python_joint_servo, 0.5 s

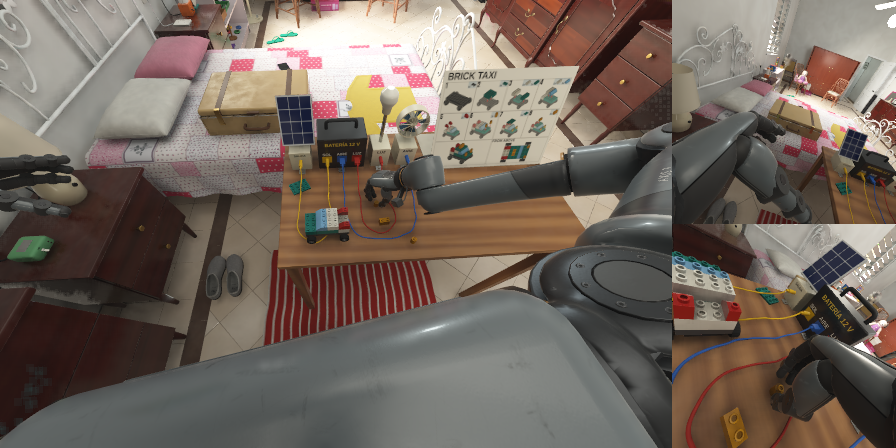R joints 59 81 -102 114 22 -18 65, 514 -241 30, -1 -1 -100, 87 50 -2, 22, tips 17 28 123, 25 67 125, 6 67 124, -13 41 66. L joints -66 85 46 110 -24 31 170, 468 389 324, 24 -77 -59, -95 -31 1, 96, tips 17 13 122, 29 -106 123, 6 -107 125, -18 -107 121. Torso joints 674. Camera 115 -15 632, 49 -11 -86, -22 -97 0
right.servo_j([1.024, 1.409, -1.783, 1.981, 0.382, -0.321, 1.134])
right.gripper.move(0.022)
right.move_thumb(0.017, 0.028, 0.123)
right.move_index(0.025, 0.067, 0.125)
right.move_middle(0.006, 0.067, 0.124)
right.move_ring(-0.013, 0.041, 0.066)
left.servo_j([-1.158, 1.480, 0.795, 1.913, -0.421, 0.537, 2.964])
left.gripper.move(0.096)
left.move_thumb(0.017, 0.013, 0.122)
left.move_index(0.029, -0.106, 0.123)
left.move_middle(0.006, -0.107, 0.125)
left.move_ring(-0.018, -0.107, 0.121)
torso.move(0.674)

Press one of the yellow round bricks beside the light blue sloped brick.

right.servo_j([0.993, 1.397, -1.763, 1.961, 0.359, -0.309, 1.148])
right.gripper.move(0.016)
right.move_thumb(0.017, 0.031, 0.124)
right.move_index(0.025, 0.063, 0.124)
right.move_middle(0.006, 0.062, 0.124)
right.move_ring(-0.013, 0.041, 0.067)
